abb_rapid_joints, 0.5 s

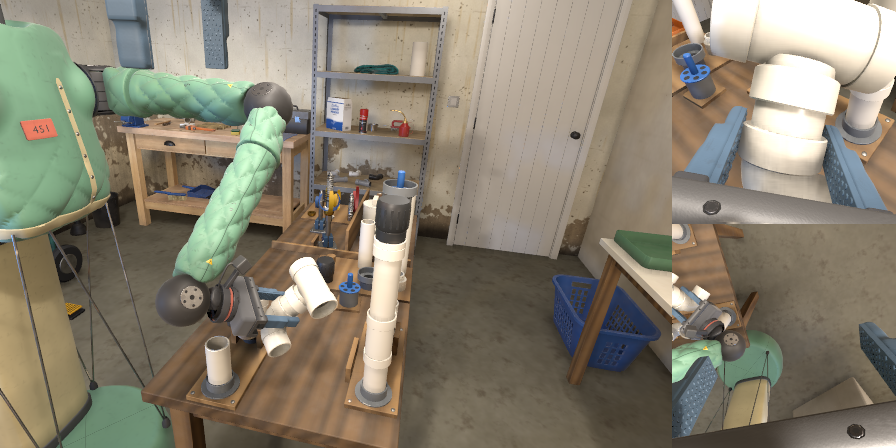R joints 135 58 -117 92 -67 100 -149, 758 -463 659, 0 0 -100, 0 -100 0, 110. L joints 92 -7 -124 91 50 -111 126, 751 -145 193, 70 61 -37, 54 -79 -29, 56. Torso joints 769. Base. Camera 945 -785 655, -15 91 -38, 98 18 5
T_ROB_R: MoveAbsJ [134.7,57.5,-117.4,92.5,-67.3,100.3,-148.7], vmax, fine, tool0;
T_ROB_R: g_MoveTo 110.0;
T_ROB_L: MoveAbsJ [92.2,-6.8,-124.1,90.9,49.5,-110.8,125.7], vmax, fine, tool0;
T_ROB_L: g_MoveTo 56.2;
Set_torso [769.3];
Set_base [0.0,0.0,0.0];

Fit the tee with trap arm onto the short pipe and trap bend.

T_ROB_R: MoveAbsJ [135.0,57.3,-117.3,92.1,-67.1,100.7,-148.7], vmax, fine, tool0;
T_ROB_L: MoveAbsJ [99.7,-8.9,-130.3,99.6,43.5,-110.1,113.7], vmax, fine, tool0;
T_ROB_L: g_MoveTo 46.2;
Set_torso [763.9];
